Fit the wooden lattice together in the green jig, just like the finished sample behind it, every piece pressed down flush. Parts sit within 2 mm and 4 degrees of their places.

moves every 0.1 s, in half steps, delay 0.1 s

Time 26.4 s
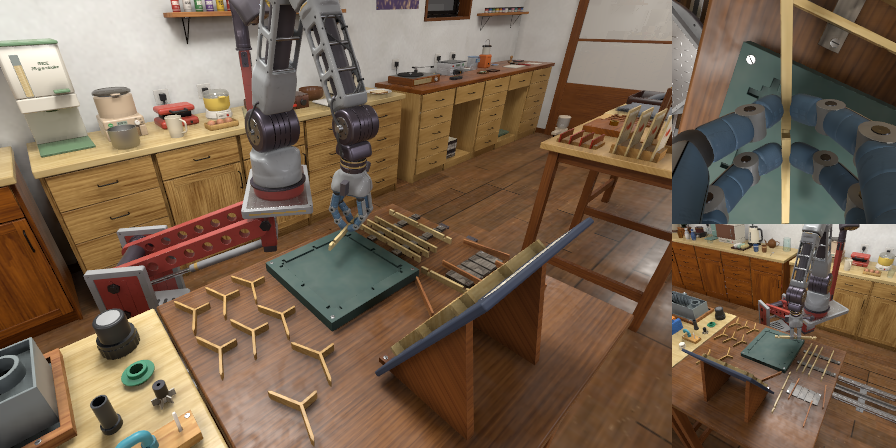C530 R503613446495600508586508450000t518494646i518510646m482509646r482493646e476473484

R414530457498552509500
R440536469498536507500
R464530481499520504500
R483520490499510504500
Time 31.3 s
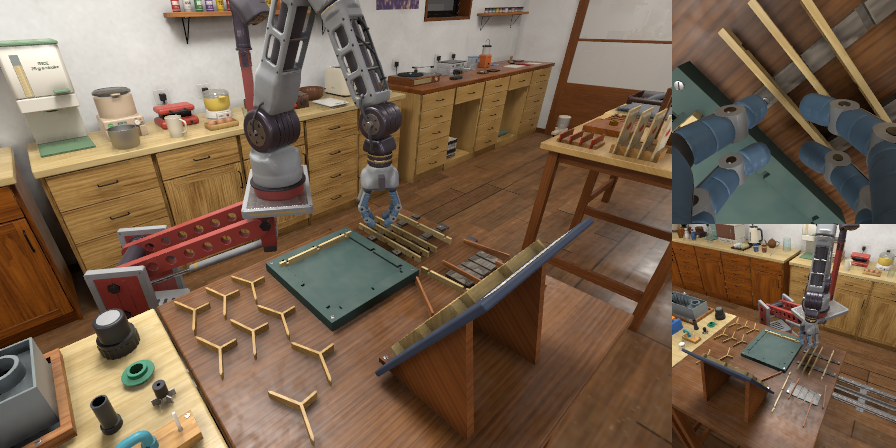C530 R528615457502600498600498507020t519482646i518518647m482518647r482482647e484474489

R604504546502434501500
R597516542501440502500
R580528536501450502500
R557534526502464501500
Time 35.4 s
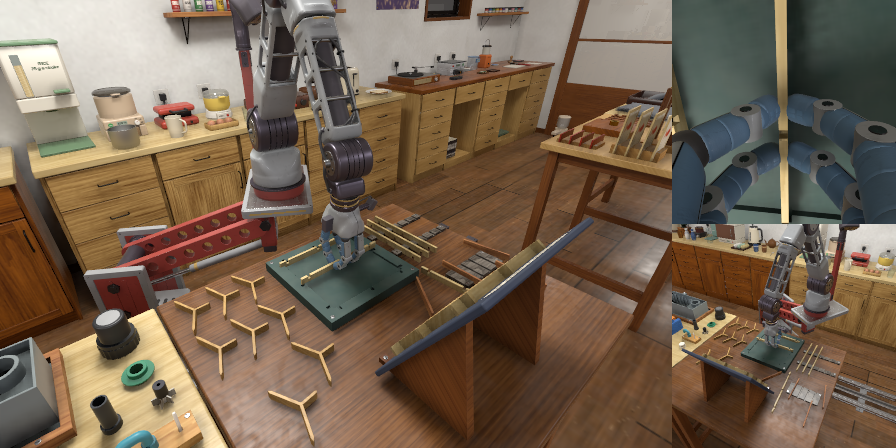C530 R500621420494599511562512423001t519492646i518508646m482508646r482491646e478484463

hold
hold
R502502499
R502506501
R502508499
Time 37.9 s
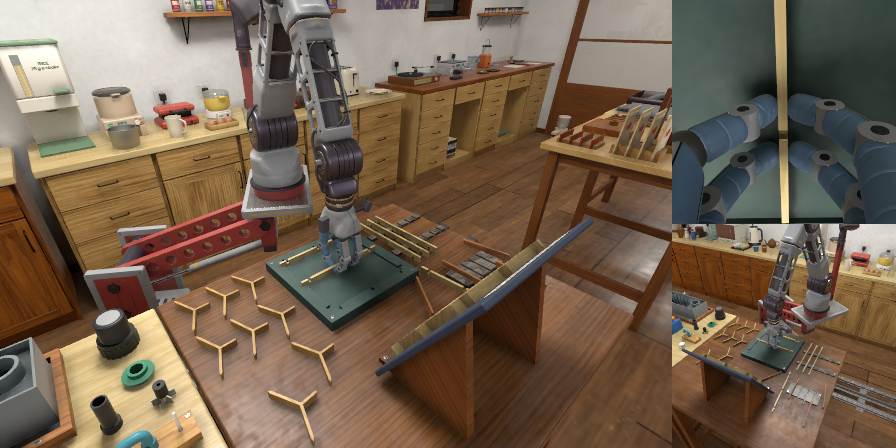C530 R500624420501600500563500422004t519490646i518510646m482510647r482489647e477482465

R500496500t500495500i500505500m500505500r500495500
R500492500t500492500i500508500m500509499r500492500
R500482500t500494500i500507500m500507500r500494500
R504472499500502500500
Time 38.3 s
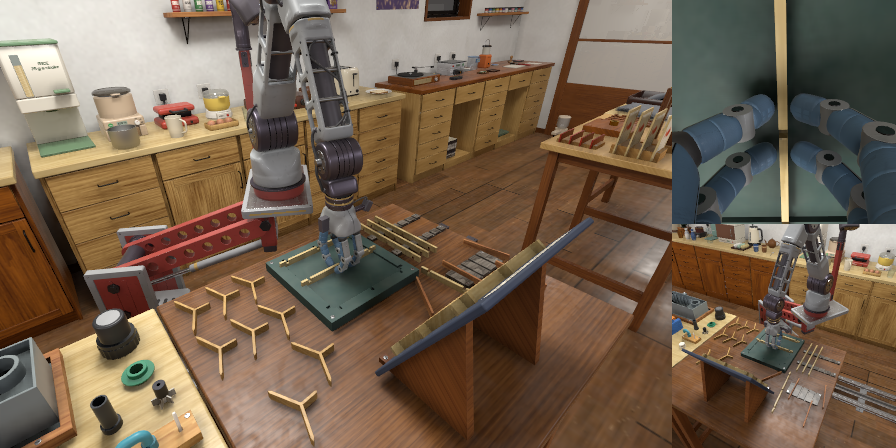C530 R500623420501600500563500422013t519485646i518514646m482514647r482485646e477482465

R517464495502512499500
R537462490503526497500
R569474481507546496500
R597492475511564493500
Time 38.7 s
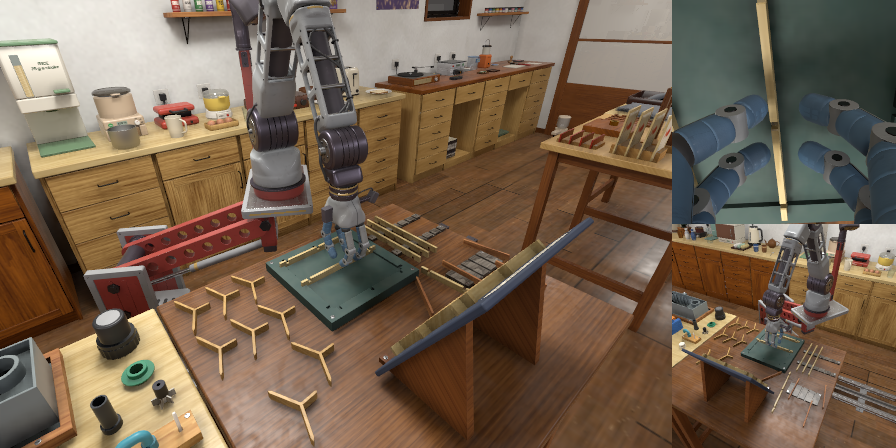C530 R504617419501600501556500417020t519482646i518518647m482518647r482482647e476479469

R610502472515574494500
R610500472515576494500
R610502470515576496500
R610502472516576498500
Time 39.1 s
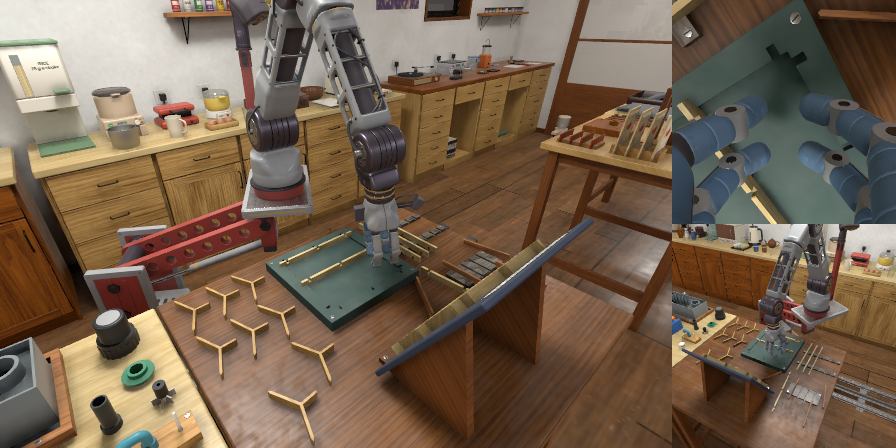C530 R525615414508599508509508401020t519482646i518518647m482518647r482482647e485485463

R610502472518574497500
R609504472518572499500
R598518473518568499500
R587534476516558500500
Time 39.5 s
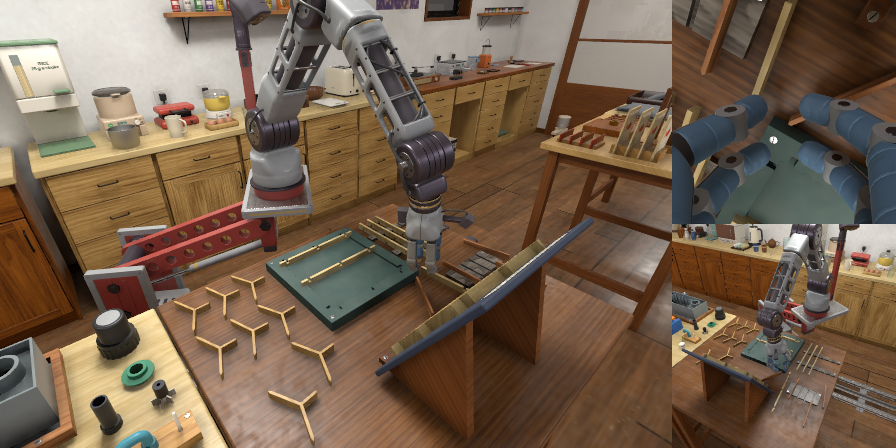C530 R549615408515598515458520412020t519482646i518518647m482518647r482482647e495495457

R562538483513542501500
R537532492508526500500
R515518496504512499500
hold
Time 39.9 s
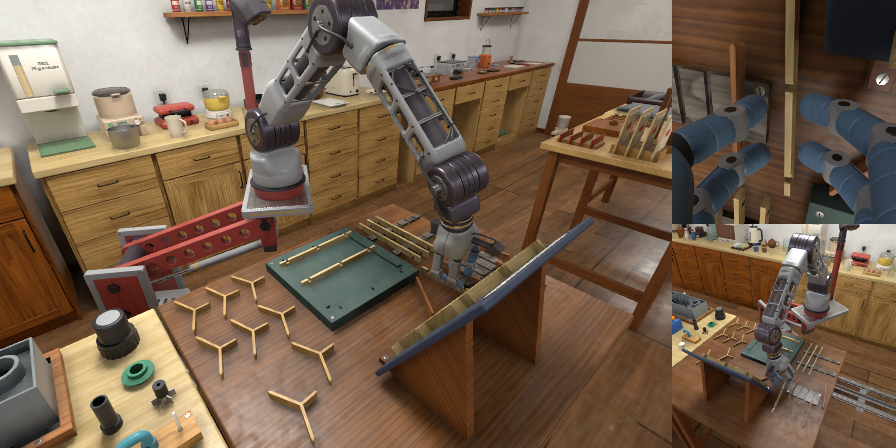C530 R562622405519596519432527432020t519482646i518518647m482518647r482482647e503505451

hold
hold
hold
R498514499499500498500t500501500i500498500m500498500r500502500
R498528499498500499500t500505500i500495500m500494500r500505500
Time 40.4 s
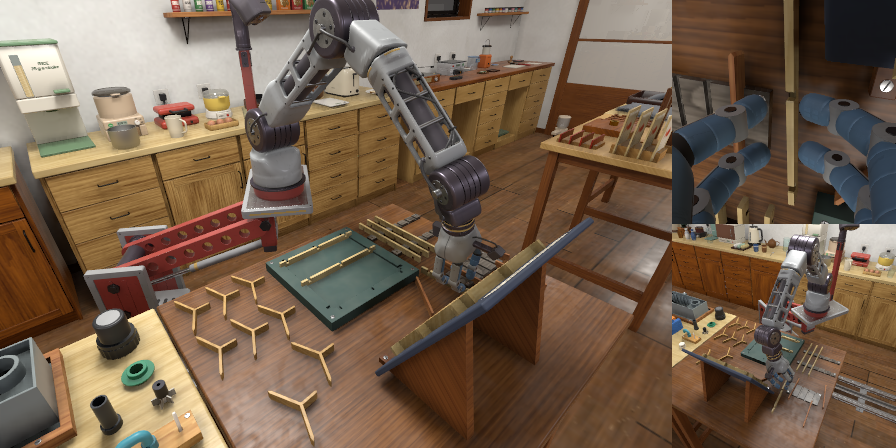C530 R563623404520596519431528433020t519482646i518518647m482518647r482482647e503506450

R498526499
R498514501t500505500i500495500m500494500r500505500
Rt500505500i500495500m500494500r500505500
R500504500t500505500i500495500m500494500r500505500
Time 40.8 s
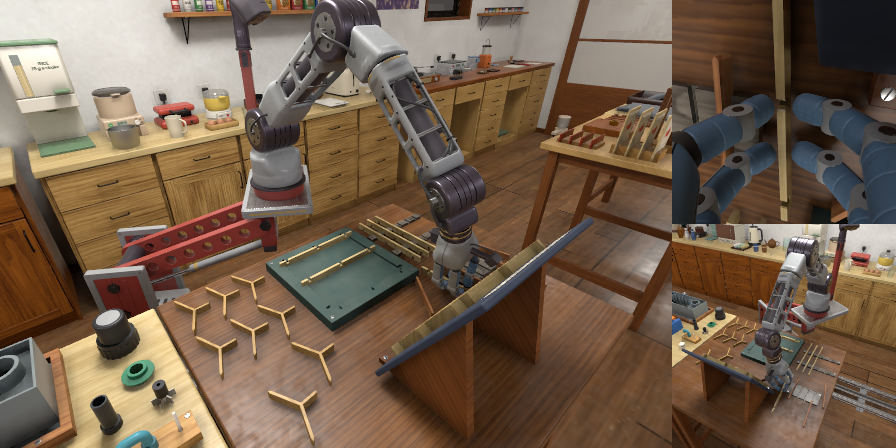C530 R563627404521596518431528433010t519487646i518513647m482512647r482487647e504508449

Rt500505500i500495500m500494499r500505500
Rt500499500i500495500m500499499r500501500
Rt500503498i500495498m500493497r500506497
Rt500509496i500489494m500486494r500513494
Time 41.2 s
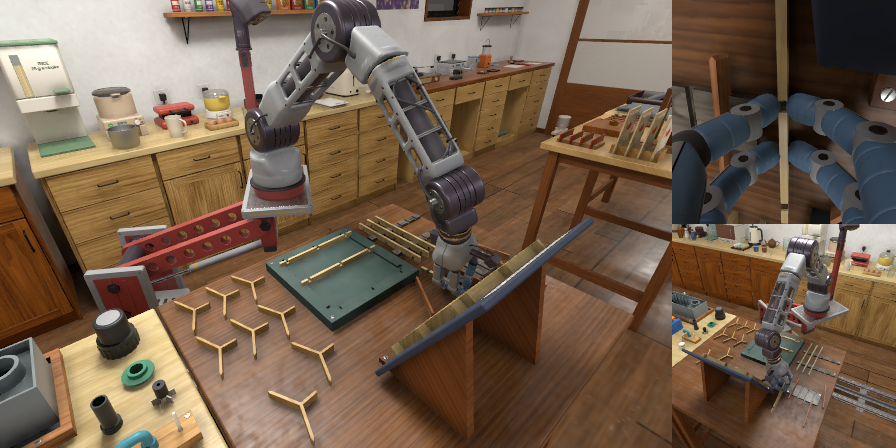C530 R563628404521596518431528433003t519490647i518509647m482509648r482490647e504508449

R500498500t500515493i500483490m500480490r500520490
R500482500i500482490m500479489r500520490
R498462501499498498500r500520490
R487438499497488497500i500482491
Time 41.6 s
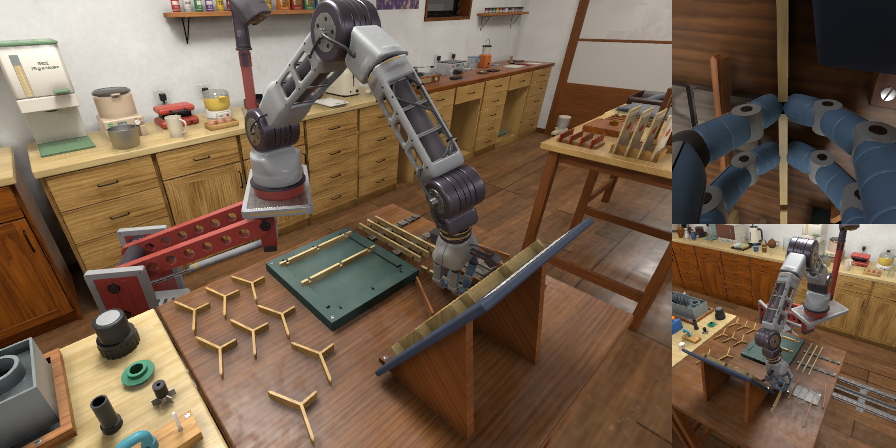C530 R563627404521596518431528433000t519492646i518508646m482507647r482491646e504507450

R470428496495474495500
R442446493490454494500
R419476493486436494500
R409494494481426493500
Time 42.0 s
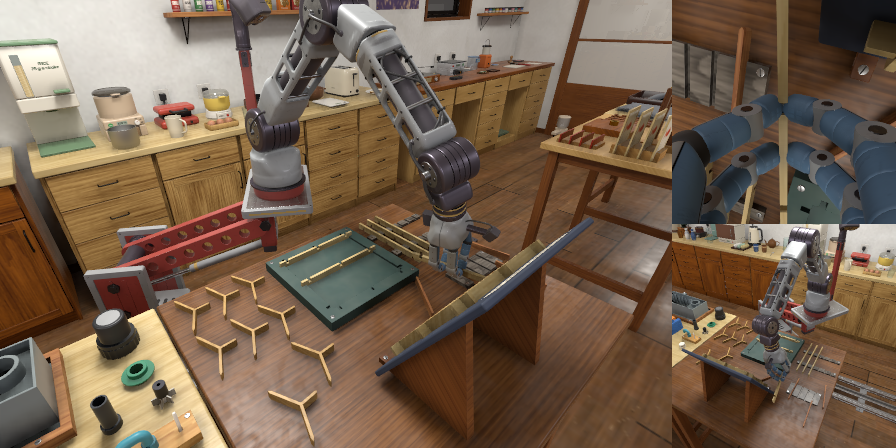C530 R556614403520596518446526420000t519492646i518507646m482507647r482491646e497499453

R409498494478426494500
R407498494476426496500
R407500494475426501500
R407500494474426503500
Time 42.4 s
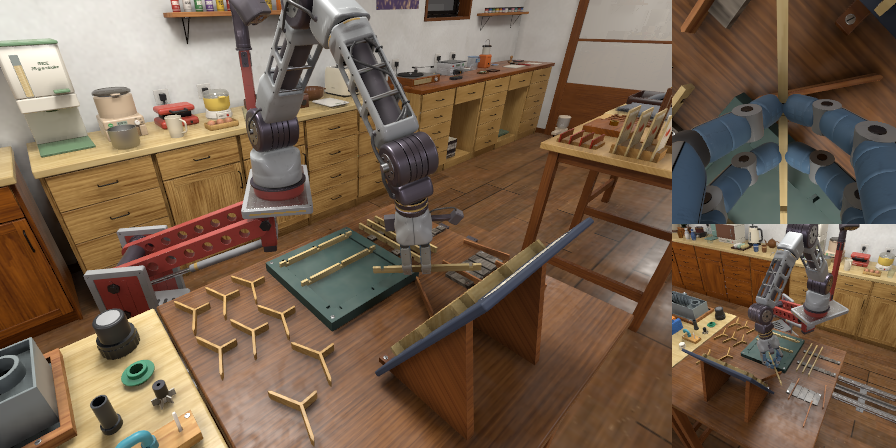C530 R537613402517598512495513401000t519492646i518507646m482507647r482491646e488492456

R412504495472428504500
R418518496472436505500
R431536496475444507500
R449538497481460505500
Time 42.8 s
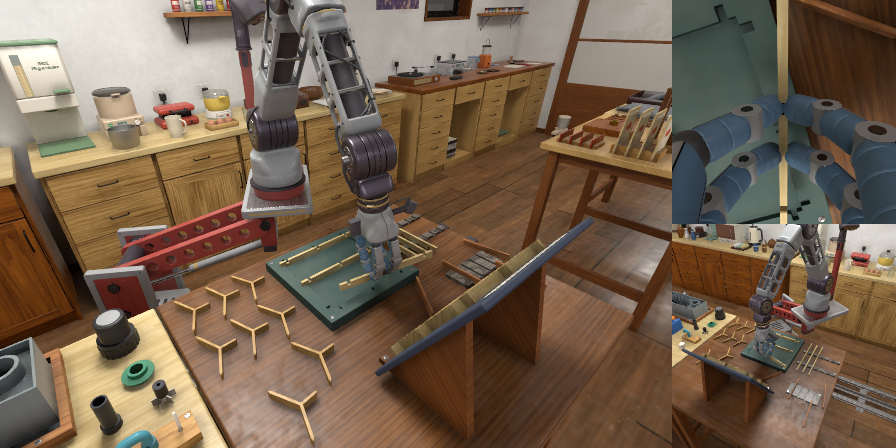C530 R518615400511599499544495410000t519492646i518507646m482507647r482491646e480486459

R471526500488476503500
R485514500494490502500
R494506500
R498502501
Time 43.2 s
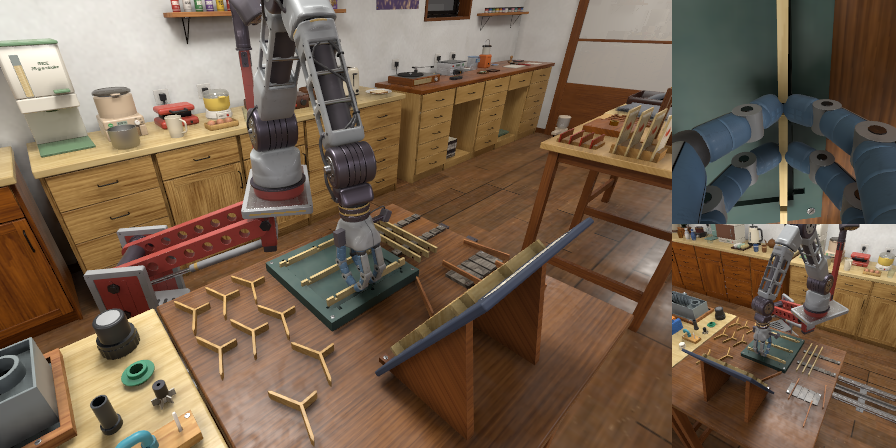C530 R511621400510599492562488422000t519492646i518507646m482507647r482491646e478486459

hold
hold
R500500500500498500500
R502502499500496500500
R502504501500496500500
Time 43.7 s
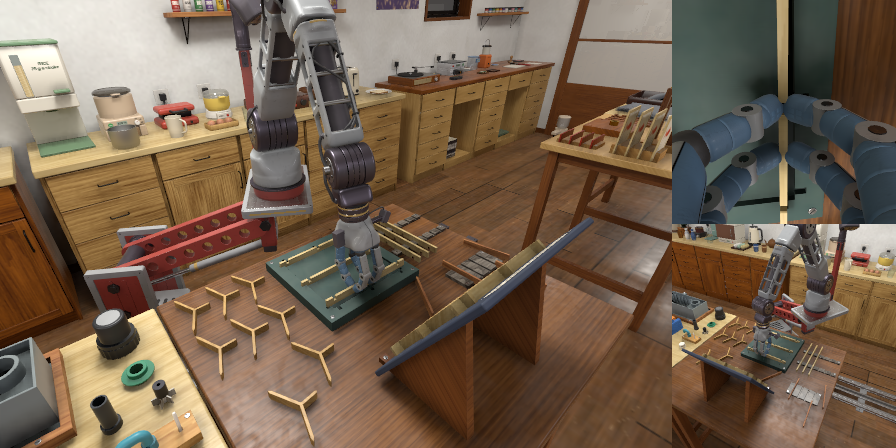C530 R510621400510599492562488423000t519492646i518507646m482507647r482491646e478486459

R501504502
R498504501
R498502501500502500500
R498502501
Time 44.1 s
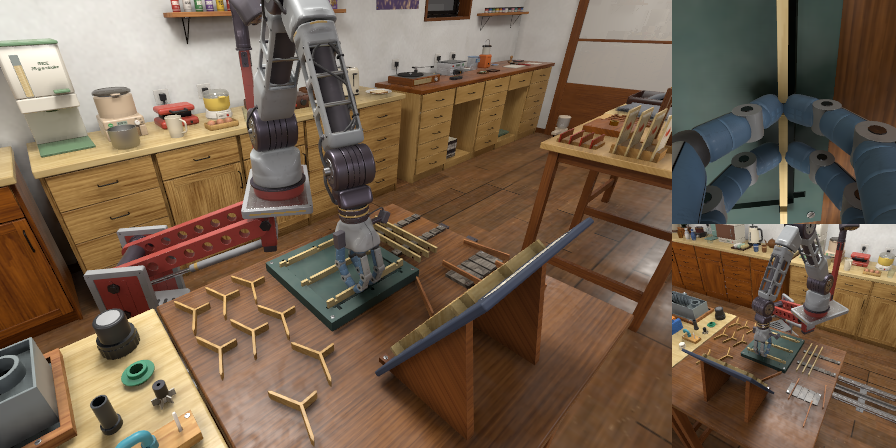C530 R510622400510599492564488424000t519492646i518507646m482507646r482491646e479487458

R498504499i500483492m500480490r500521489
R496502499499500502500
R496502501499498502500
R502502499505498505500
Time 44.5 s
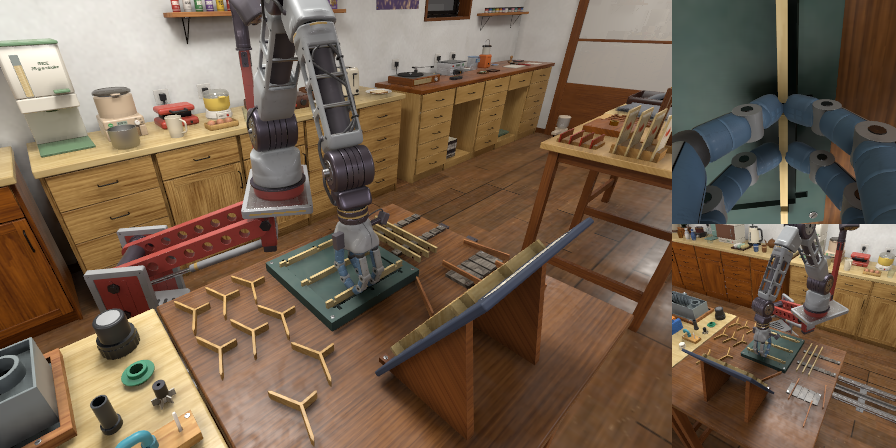C530 R510622400509599491563488423000t519492646i518507646m482507647r482491646e479487458

R505506496516500512500
R505506496517500516500
R503504497
R502500499503500503500
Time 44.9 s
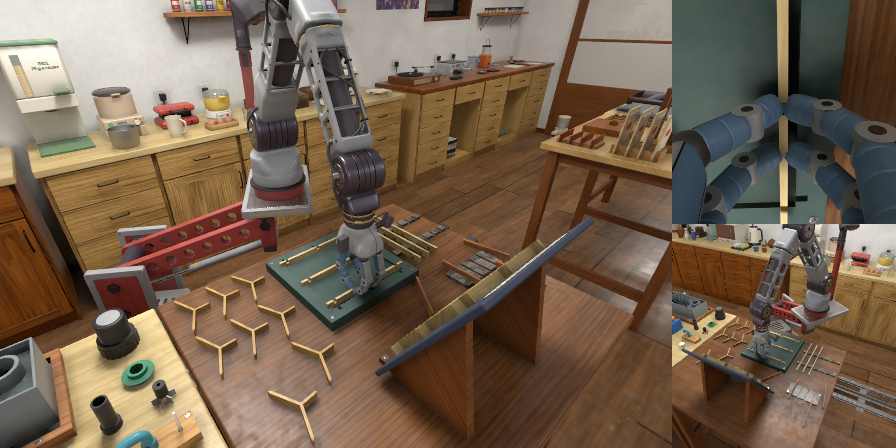C530 R510623400502600499564498423000t519492646i518508646m482507647r482491646e481490455

hold
hold
hold
R500502500t500506497i500491496m500490495r500511495
R500504500t500499500i500499500m500499500r500501500
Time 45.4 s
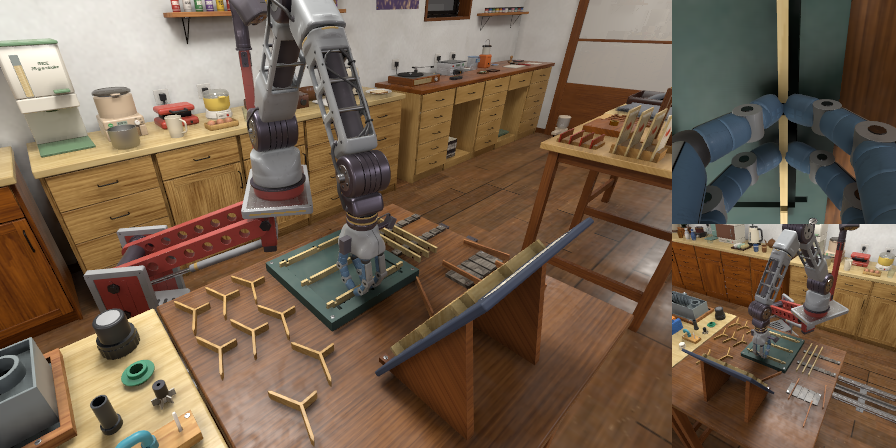C530 R511623400501600500564500423000t519492646i518508646m482507647r482491646e482490455

Ri500501500m500501500r500499500
hold
Rt500500499i500501499m500502500r500500499
R500502500t500499500i500501500
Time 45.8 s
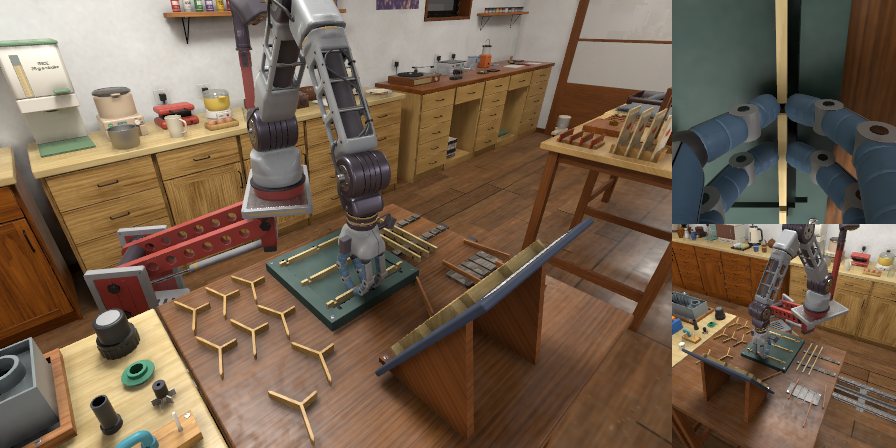C530 R511623400501600500564500423003t519490646i518509646m482508646r482489647e482490455

R500498500t500496500i500505500m500507501r500496500
R500494500t500491500i500508501m500513501r500492500
R500482500t500493500m500513500
R501472502500498500500m500509500r500497500
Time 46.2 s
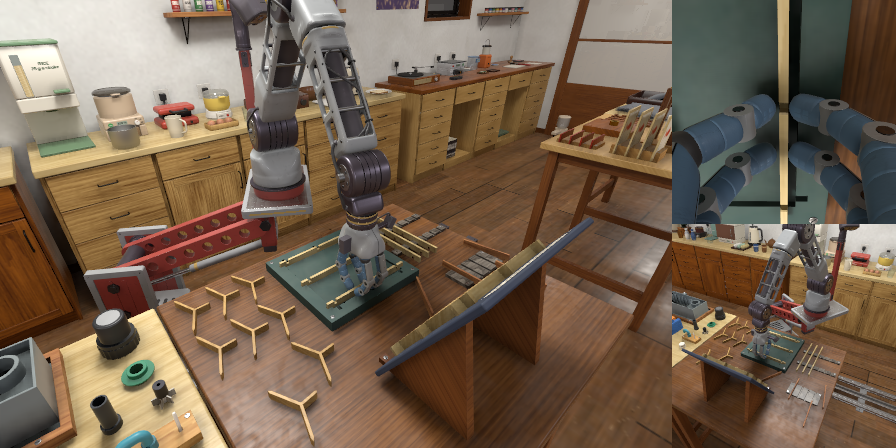C530 R510623400500600500564500423012t519486646i518513646m482513646r482485646e482490455

R509466516500488500500i500502500m500501500
R520468536500474500500m500498500
R537476567499452498500
R550490592502432499500
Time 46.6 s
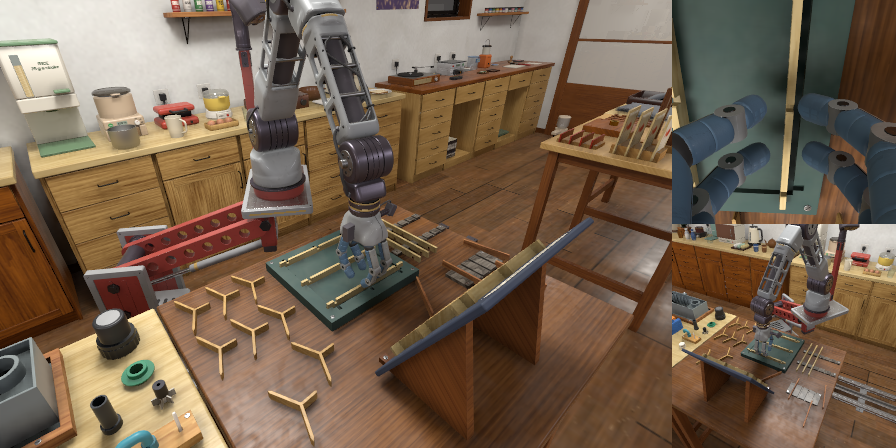C530 R512617403501600500571500430020t519482646i518517647m482520646r482482646e481486460

R558500606500422500500
R558500606500420500500
R558500606500420500500
R558500606502422499500
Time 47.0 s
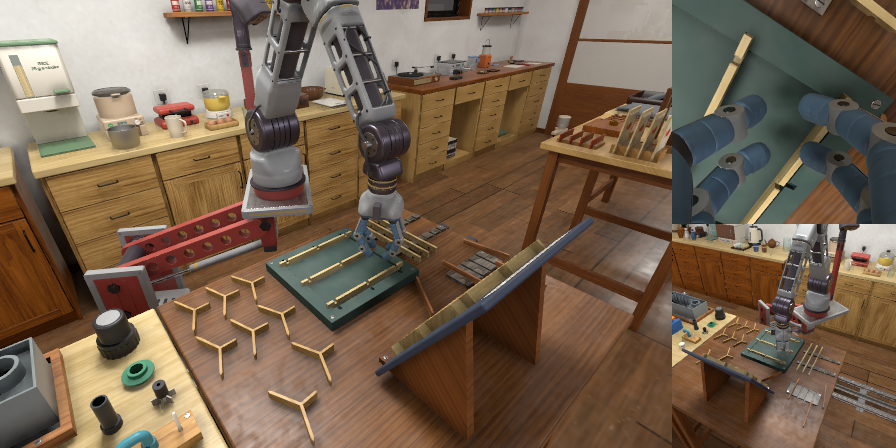C530 R524615424500600500597500475020t519482646i518518647m482519646r482482646e486481472

R559500608502422499500
R558502604502422499500
R553516595500428500500
R543528581500440500500
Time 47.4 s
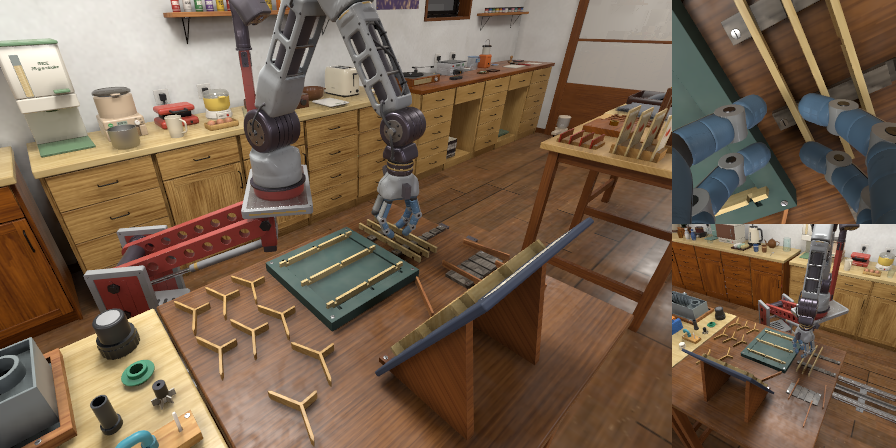C530 R536616446500600500595500532020t519482646i518518647m482519646r482482646e491479483

R531532560502456499500
R518528536502472499500
R509516516
R504506505
